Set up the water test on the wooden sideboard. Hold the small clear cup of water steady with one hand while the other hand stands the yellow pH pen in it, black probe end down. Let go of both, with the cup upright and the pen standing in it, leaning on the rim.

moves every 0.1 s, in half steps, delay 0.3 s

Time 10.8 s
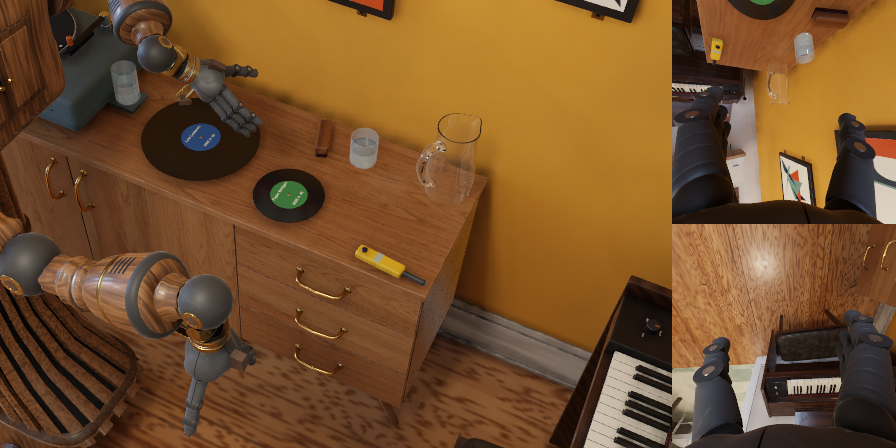C551 R468814421500600500544500590126t500425645i523574647m500574647r477574647e395784456 L470831610580559512497484599126t500576645i523426647m500426647r477426647e385775676

hold
Li500498499r500498499
Li500490495r500490495
Li500486493r500486493
Li500480489r500480489
Li500485491r500485491
Li500487491r500487491
Li500492493r500492493
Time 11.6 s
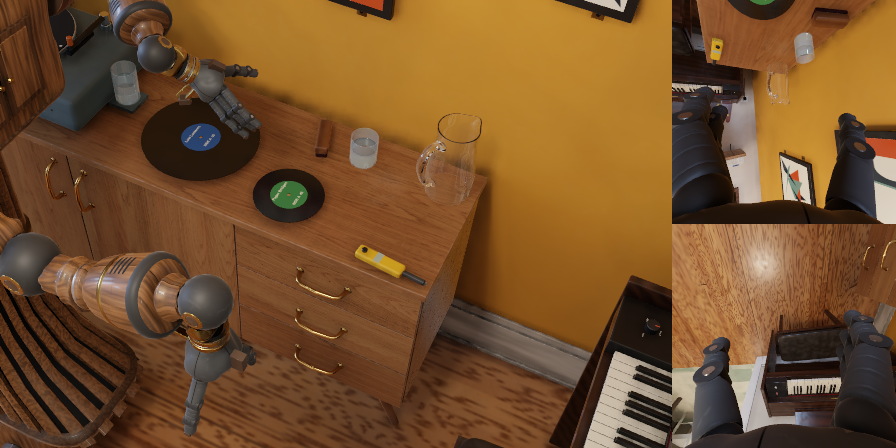C551 R468814421500600500544500590126t500425645i523574647m500574647r477574647e395784456 L470831610580559512497484599126t500576645i523408638m500426647r477408638e385775676

hold
hold
Ri500503499r500503499
Ri500511495r500511495
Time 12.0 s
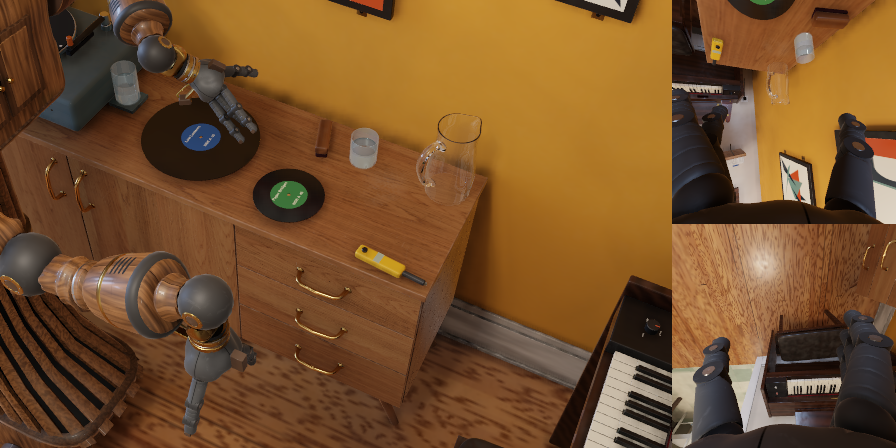C551 R468814421500600500544500590126t500425645i523574647m500574647r477574647e395784456 L470831610580559512497484599126t500576645i523399630m500426647r477399630e385775676

Ri500517491r500517491
Ri500519489r500519489
Ri500516489r500516489
Ri500512491r500512491
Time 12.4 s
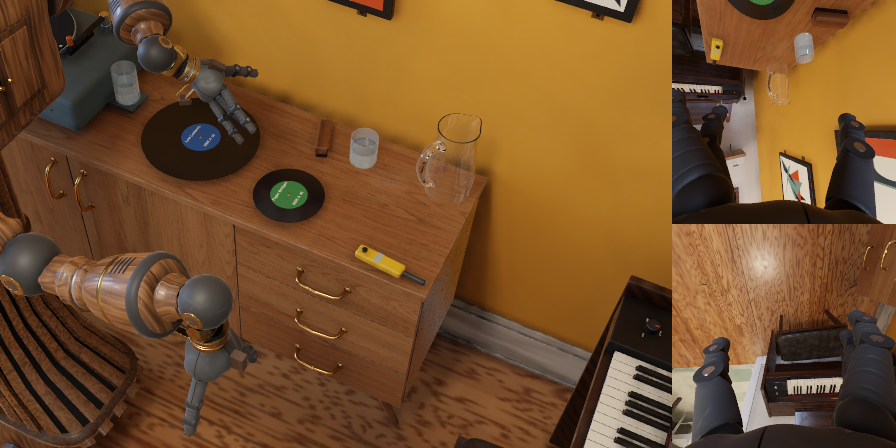C551 R468814421500600500544500590126t500425645i523583643m500574647r477583643e395784456 L470831610580559512497484599126t500576645i523398629m500426647r477398629e385775676

Ri500508493r500508493
Ri500505496r500505496
hold
R500504500 L500504500e500506500
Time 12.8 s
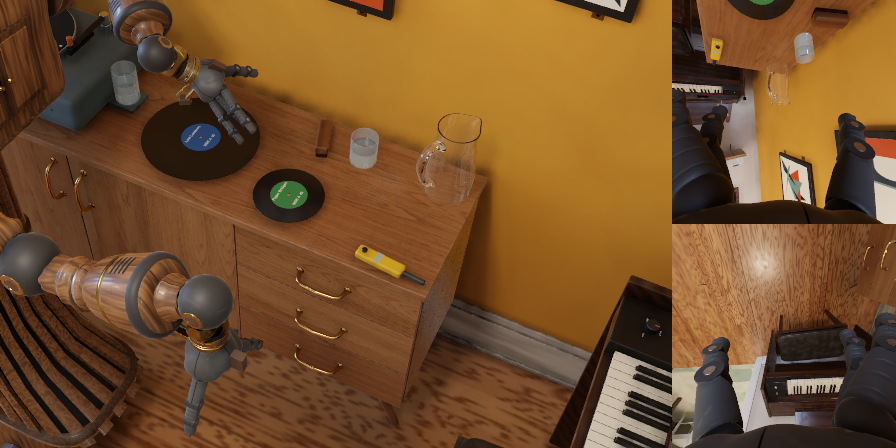C551 R468814421500600500544500590126t500424645i523601630m500574647r477601630e395784456 L470831610580559512497484599126t500576645i523398629m500426647r477398629e385775676

R500518500e500518500 L500518500e500518500
R500534500e500534500 L500534500e496536498
R500546500e498544500 L500546500e486554494
R500550500e498546502 L500550500e482558492
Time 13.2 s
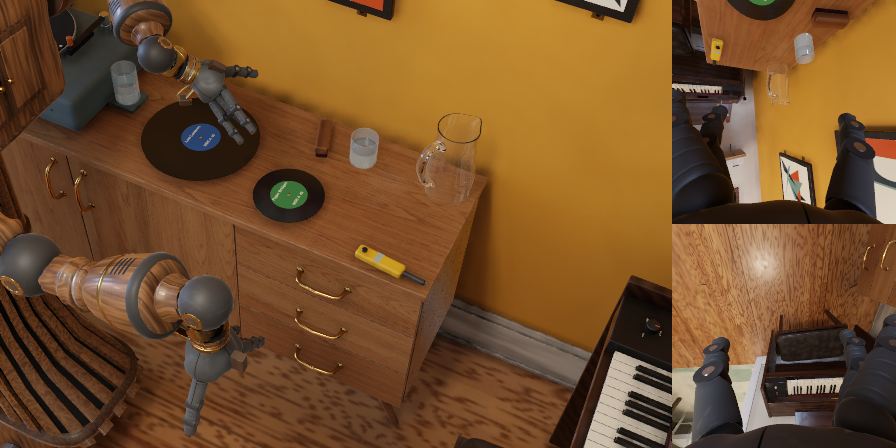C551 R468817421500600500544500590126t500424645i523603629m500574647r477603629e395785456 L470834610580559512497484599126t500576645i523398629m500426647r477398629e385777676

R498544500e498542500 L498544500e492548496
R498540500e500540500 L498540500e498542500
R500536500e500540500 L498536500e504536502
R500526500e502536500 L500526500e524518510
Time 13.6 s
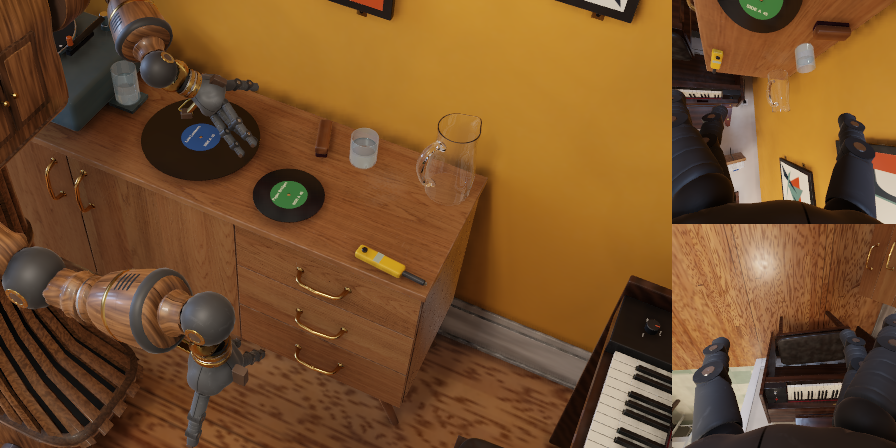C551 R468827421500600500544500590126t500424645i523603629m500574647r477603629e395795456 L470844610580559512497484599126t500576645i523398629m500426647r477398629e382789675

R500510500e502520500 Le524502510
L500502500
hold
hold
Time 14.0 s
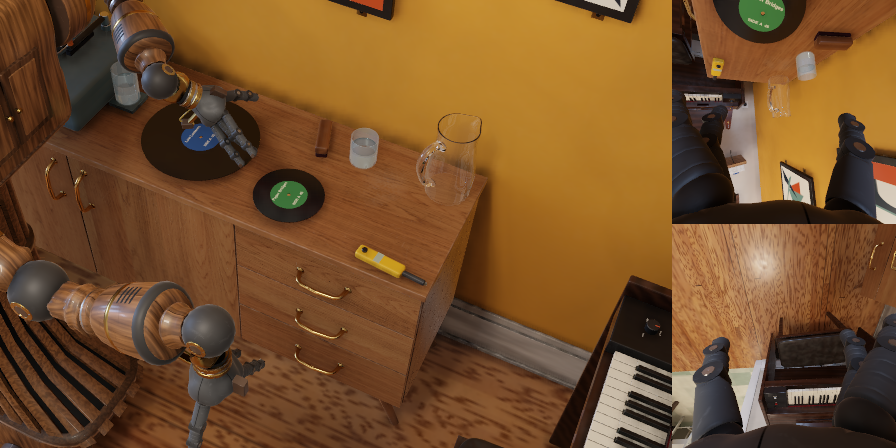C551 R468832421500600500544500590126t500424645i523603629m500574647r477603629e395802456 L470849609580559512497484599126t500576645i523398629m500426647r477398629e385794676

hold
R504498508504502496500t500505500m500495500 L508504496500502500500t500495500m500505500
R512496516508506492500t500512500m500488500 L518508490500506500500t500488500m500512500
R518490528514510488500t500511500m500489500 L530516482500512502500t500489500m500512500
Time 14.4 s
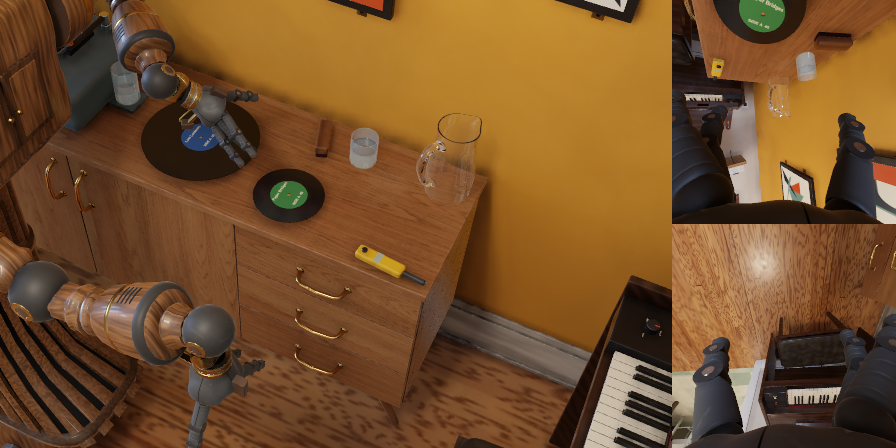C551 R468832421500600500544499590126t500425645i523603629m500573647r477603629e395802456 L470850609580559512497484599126t500575645i523398629m500426647r477398629e385794676

R527484542522514484500t500510499m500490499 L542522471500518502500t500490499m500511499
R535476558532518480500t500508499m500490499 L555532463500522502500t500493500m500511500
R539470569540522477500t500506500m500489500 L567540455498526504500t500494500m500512500
R541464577544522479500t500506500m500488500 L575544449496528504500t500494500m500512500
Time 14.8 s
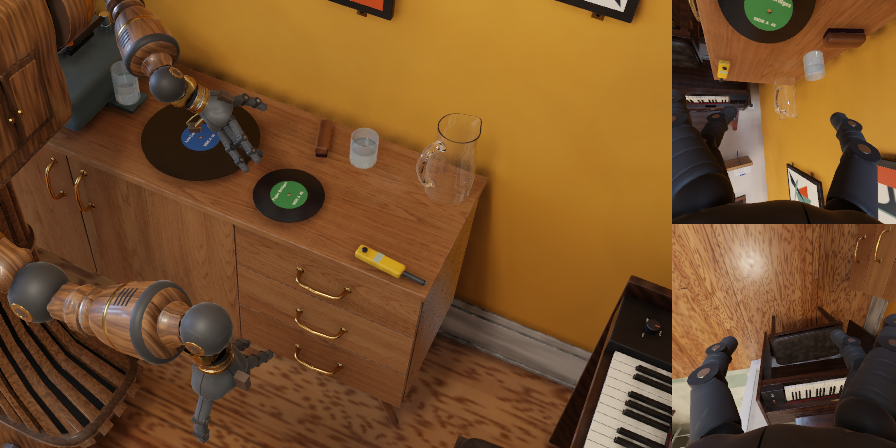C551 R473830427509599510550486586106t500437645i523603629m500560647r477603629e395802456 L477853605580559505505484599106t500563645i523398629m500440647r477398629e383801672

R541460581546522481500t500507500m500487500 L579544447494528504500t500493499m500512500
R539456583546520487500t500508500m500488500 L579544447492526504500t500492499m500512500
R537456583548520491500t500509500m500490500 L579544447492524504500t500492499m500512500
R539456583548520495500t500509500m500495500 L579544447490522504500t500491500m500505500
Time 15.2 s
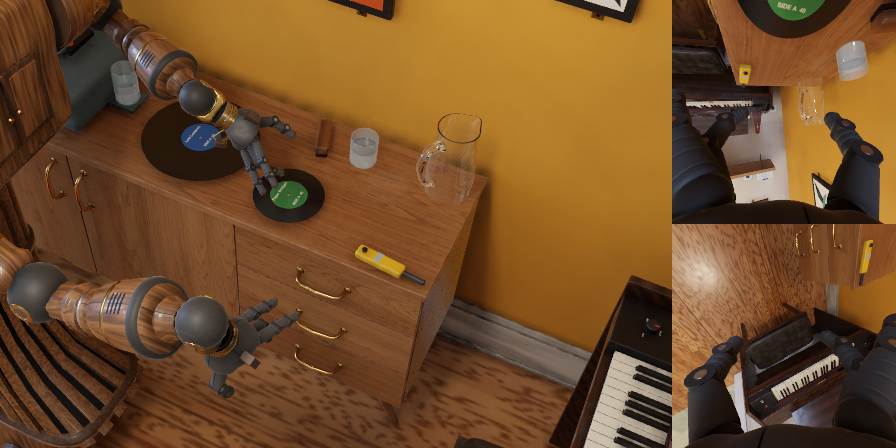C551 R483821447530587540559450564082t500445645i523603629m500544646r477603629e394804457 L495864592577562486527487595082t500555645i523398629m500456647r477398629e384818658

R539460583546518501500t500509500m500496500 L581544447488520504500t500491500m500505500
R541462583542516505500t500509500m500498500 L579544449486518506500t500490500
R543464583540516509500t500509500 L573542453486516508500t500490500m500502500
R543466583538518511500t500502499i500499501m500493499r500499501 L561534461486514508500t500499500m500502500
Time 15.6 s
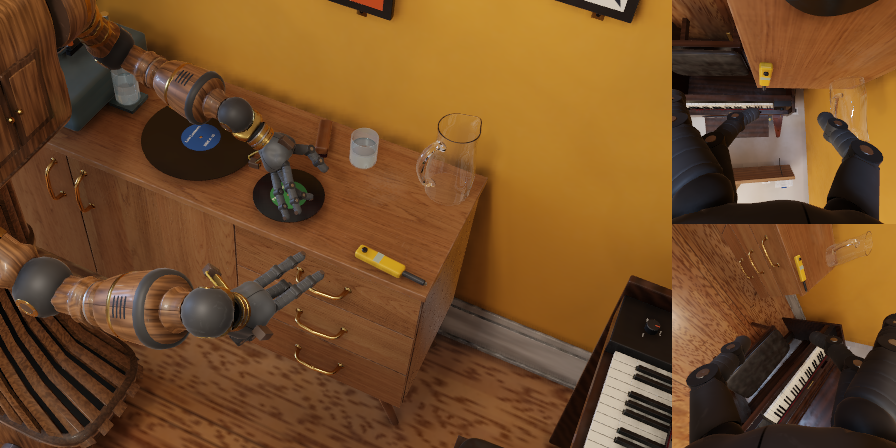C551 R491812463538571559564433538067t500453645i523603629m500537647r477603629e396803461 L510872581573562472541494591066t500547645i523398629m500464647r477398629e394830640

R541470579532516514500t500512498i500495504m500477495r500495504 L550526469488510508500t500492499i500502502m500515497r500502502
R533472568524514514500t500502500i500499500m500498500r500499500 L532516480492506506500t500497500i500499500m500501500r500499500
R525474552518512512500t500502500i500501499m500508501r500501499 L518510488496504504500t500492499i500501501m500508498r500501501
R516482534512508510500 L508504494498502502500t500498500i500499499m500493501r500499499
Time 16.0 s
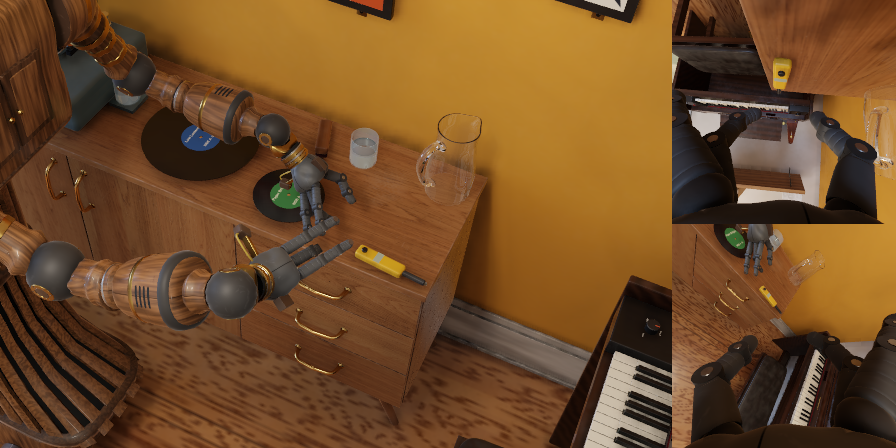C551 R502804484541554573574434507043t500463644i523600631m500524644r477600631e401800468 L525881571565563457550507586048t500539645i523398630m500473646r477398630e406833627

R508488520506504506500t500499500 Lm500494501
R502492510
R500498502
Li500497497r500497497
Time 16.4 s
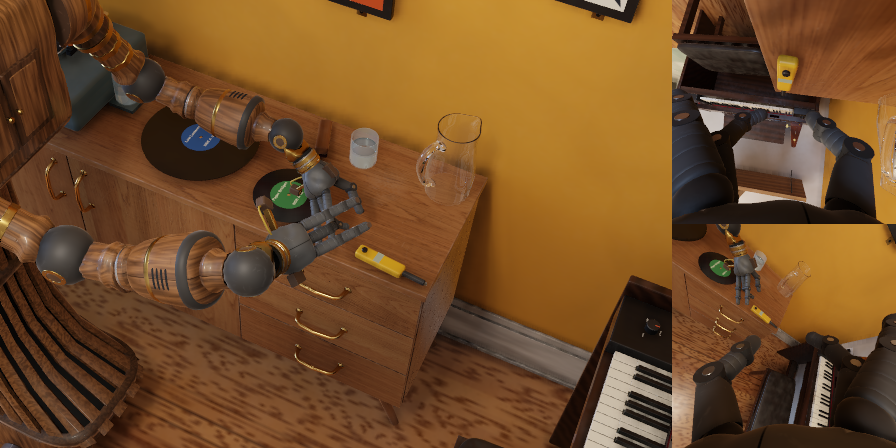C551 R506801490542551575579438498055t500463645i523603629m500535646r477603629e404797472 L527882570563563456551508585050t500535644i523400631m500468646r477400631e410833624

hold
L500500500
L504506498
L510514492
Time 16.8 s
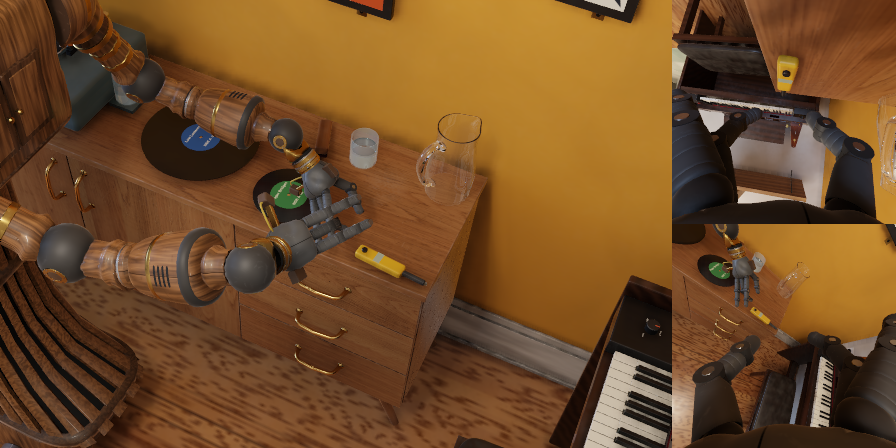C551 R506801490542551575579438498056t500462645i523603629m500536646r477603629e404797472 L527882570563563456551508585051t500535645i523400631m500467647r477400631e410833624

L520526486
L530538480500502500500
L534546476
L532546478i500498498m500501500r500498498
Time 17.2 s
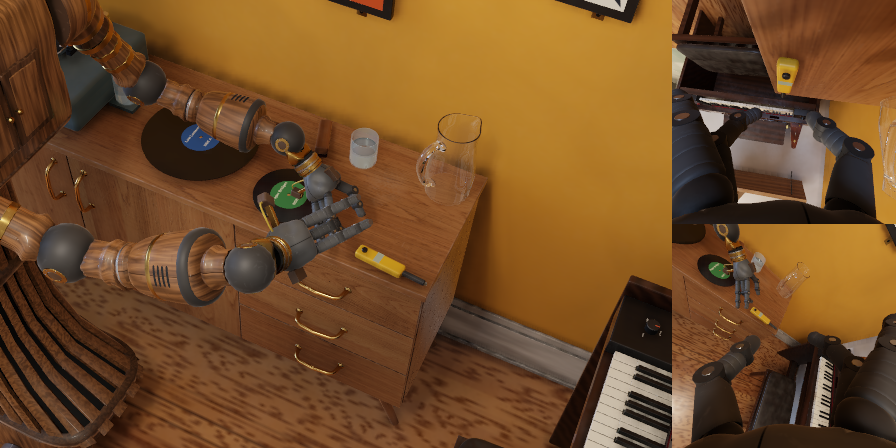C551 R506800490542551575579438498056t500462645i523603629m500536646r477603629e404797472 L529885568563563456551508585051t500535645i523400631m500466647r477400631e412834620

L524540484t500495500m500508499
L516534490t500498501m500501500
L508530492t500494499i500498498m500509498r500498498
L506528496t500497500i500497497m500504500r500497497
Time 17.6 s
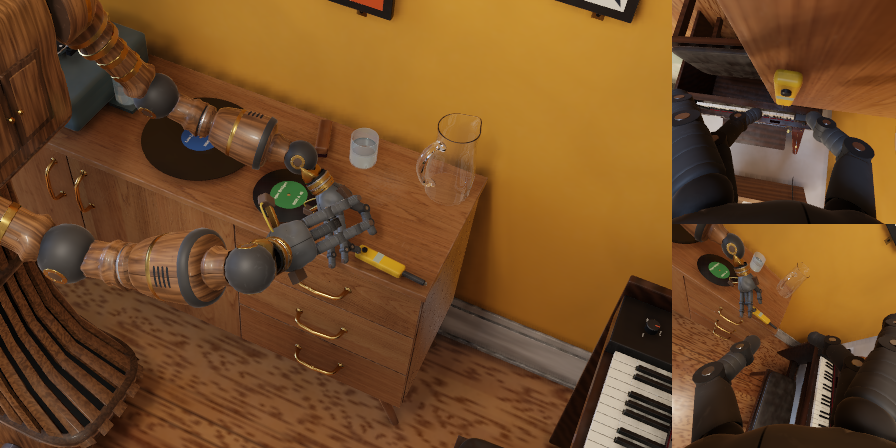C551 R506801490542551575579438498056t500462645i523603629m500536646r477603629e404797472 L536895563563563455552508585049t500535645i523401632m500468647r477400632e420832609

L504524498t500495500
L502516498m500503501
L500510500t500496500m500504500
Lt500496500m500504500
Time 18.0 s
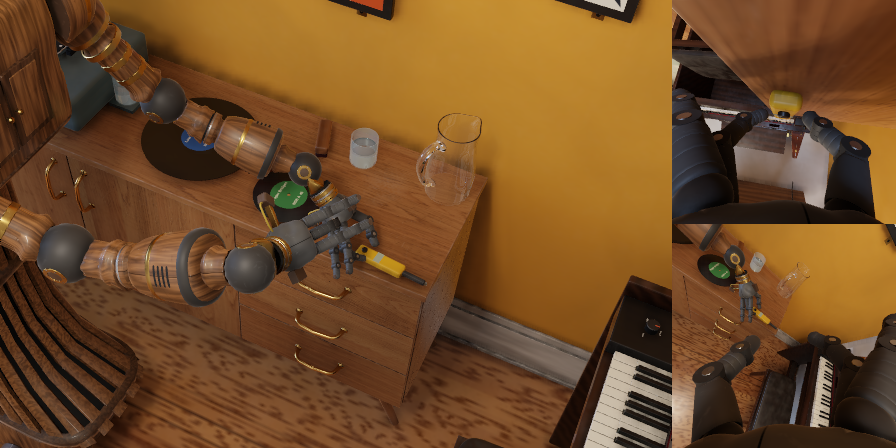C551 R506801490542551575579438498056t500462645i523603629m500536646r477603629e404797472 L538902562563563455552508585038t500529645i523401633m500474646r477401633e424831604

Lt500496500m500505500
Lt500500501m500501500
Lt500493498i500497498m500511496r500497498
Lt500486495i500501500m500521491r500501500
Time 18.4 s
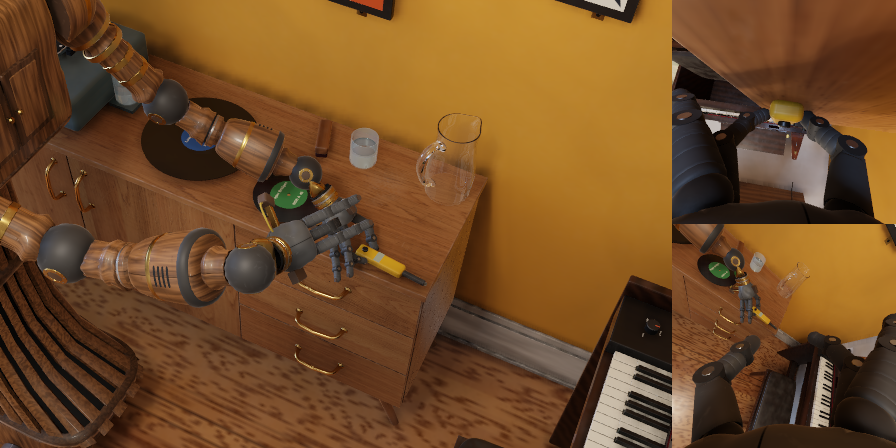C551 R506801490542551575579438498056t500462645i523603629m500536646r477603629e404797472 L538903562563563455552508585032t500526645i523401633m500477647r477401633e425830604

L500496500t500481493i500504503m500527488r500504503
L500490500i500506505r500506505
L498480500t500481493i500506505m500527489r500506505
L498460500i500507505r500507505
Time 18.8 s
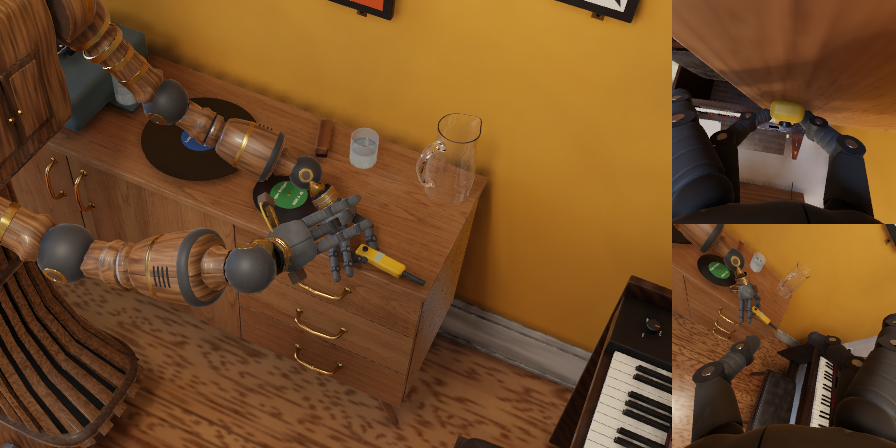C551 R506801490542551575579438498056t500462645i523603629m500536646r477603629e404797472 L538903562563563455552508585028t500525644i523403633m500479645r477403633e425830604

L500440500
L500424496498500502500i500504503r500504503
L500416492494498502500i500505503r500505503
L498412486488494506500i500503502r500503502
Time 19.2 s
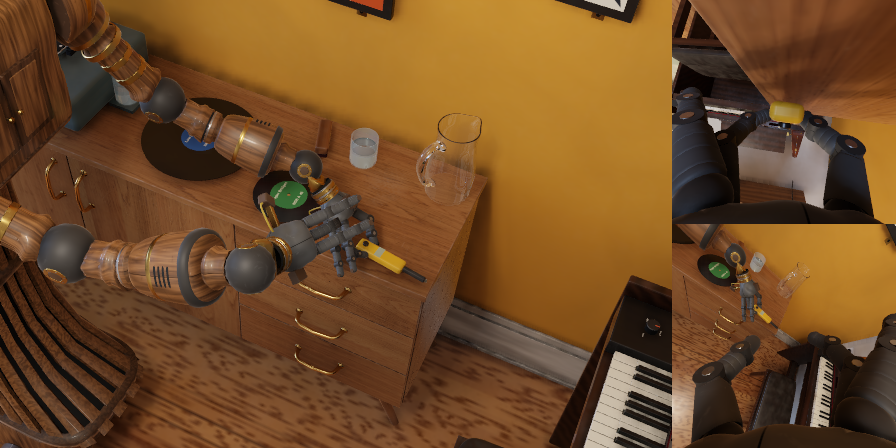C551 R506801490542551575579438498056t500462645i523603629m500536646r477603629e404797472 L538893562563564455552509585028t500525644i523410639m500479646r477410639e422832607

L490414478482490510500
L482410466474484516500i500501500r500501500
L473408456466480522500
L467412448460476529500
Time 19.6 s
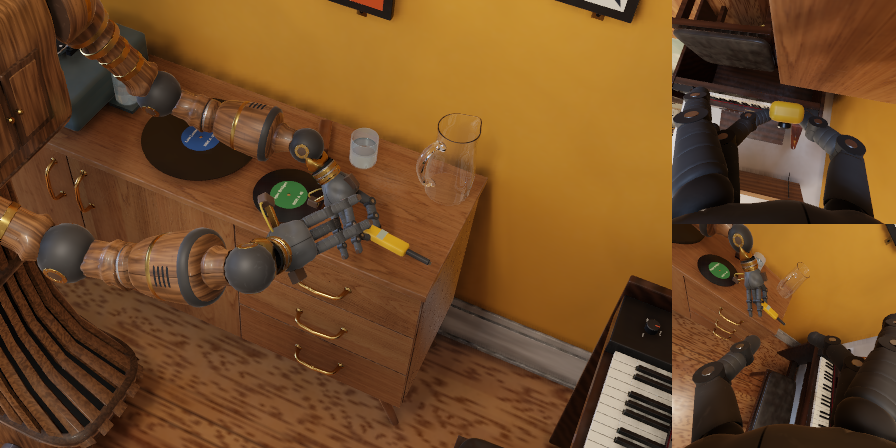C551 R506801490542551575579438498056t500462645i523603629m500536646r477603629e404797472 L537876559562563453547518586028t500525644i523413641m500479646r477413641e419832613

L467416442456472535500i500504502r500504502
L467418438457470537500
L467418438457470539500i500505502r500505502
L467416438457470539500
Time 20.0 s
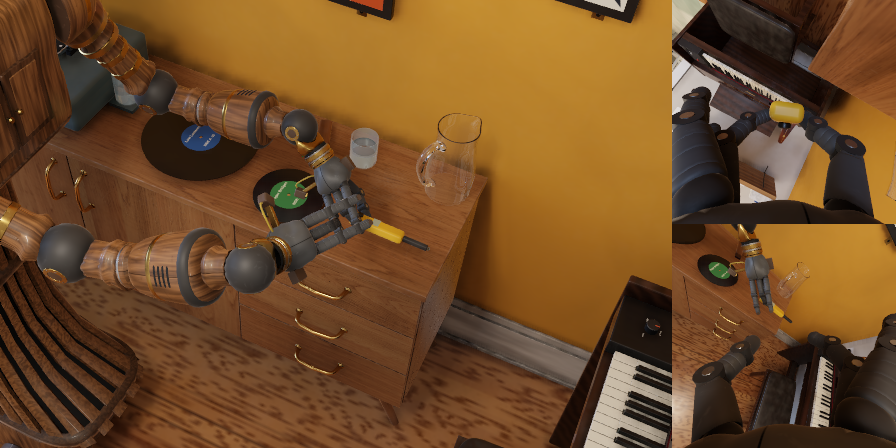C551 R506801490542551575579438498056t500462645i523603629m500536646r477603629e404797472 L530856548558562447523550583028t500525644i523416642m500479646r477416642e418832612

L467416438457470539500i500503501r500503501
L467416438459470541500
L467416438461468543500
L469416438461468543500
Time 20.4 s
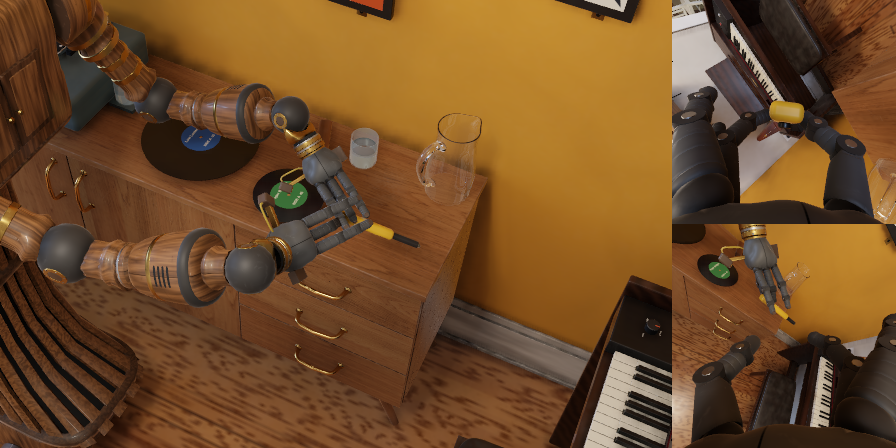C551 R506801490542551575579438498056t500462645i523603629m500536646r477603629e404797472 L523838534553560440486576564028t500525644i523421644m500479646r477421644e420833605

L469416438459468543500
L467418440461466543500
L467422444465468541500
L473434452468474534500
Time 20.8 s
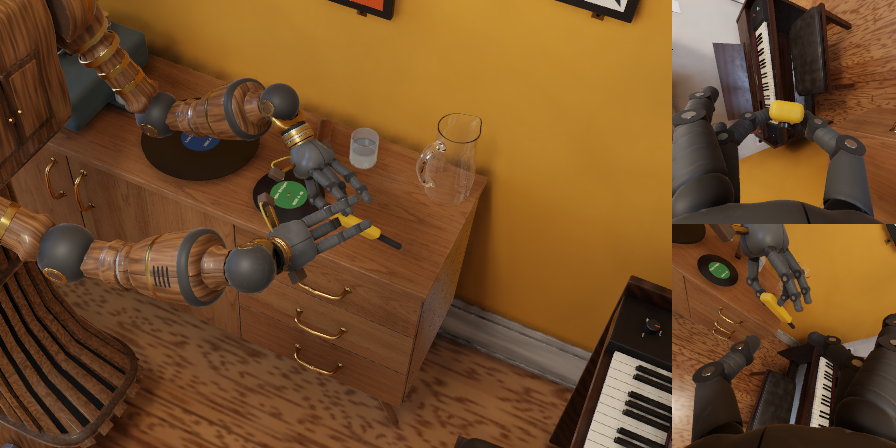C551 R506801490542551575579438498056t500462645i523603629m500536646r477603629e404797472 L515820520549558435448580531028t500525644i523421645m500479646r477422645e422832592

L479448462474478528500
L486464474484486518500
L490478486490492510500
L494490494
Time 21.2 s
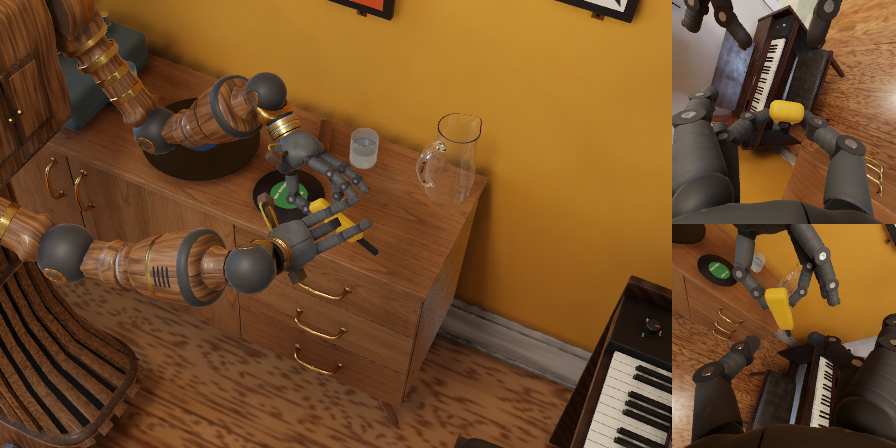C551 R506801490542551575579438498056t500462645i523603629m500536646r477603629e404797472 L509804509548555432423564498028t500525644i523422645m500479646r477422645e423829578

hold
L500498500500500500500
hold
R500500502
